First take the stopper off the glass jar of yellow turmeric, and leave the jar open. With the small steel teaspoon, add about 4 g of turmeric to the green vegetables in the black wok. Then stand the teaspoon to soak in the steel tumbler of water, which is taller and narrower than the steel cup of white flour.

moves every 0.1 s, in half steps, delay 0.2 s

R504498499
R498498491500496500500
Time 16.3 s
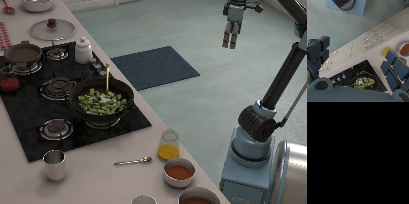C537 R587718631500600500471500404120

R490498483500488500496
R477500469500476500500
R465500459500464500496
R452498447500454500500
R445498436500444500496
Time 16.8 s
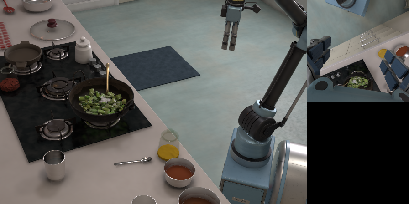C537 R583718626500600500483500401114

R440498431500440500500
R437500430500438500495
R437498430499438501500
R435500429499438501496
R437498430499438501500
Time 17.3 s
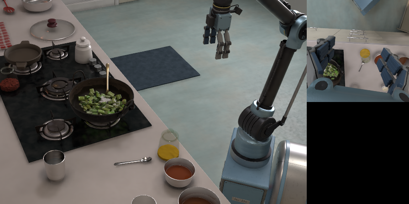C537 R567718610501600500536500407103

R437498430499438501496
R437506430499440501500
R437518430500442500500
R445540439500452500500
R458568451499464501500
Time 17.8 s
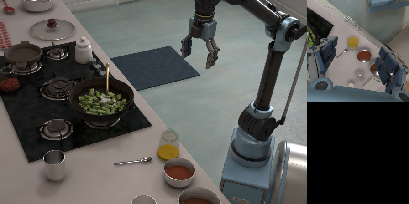C537 R550719591500600500581500441095

R469588463499476501500
R475594469499484501497
R476596473500488500500
R479596473500490500497
R479598473500490500500
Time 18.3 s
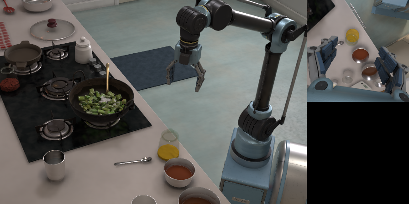C537 R539740580500600500594500465092

R479596473499488501500
R477594475499488501500
R480590475500488500500
R483574478500492500500
R488552484500494500500
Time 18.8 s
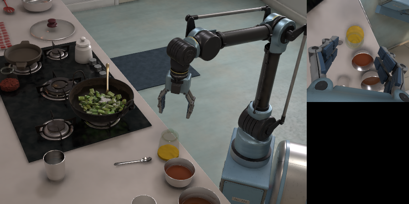C537 R533766573500600500597500475091

R495530491
hold
hold
hold
hold
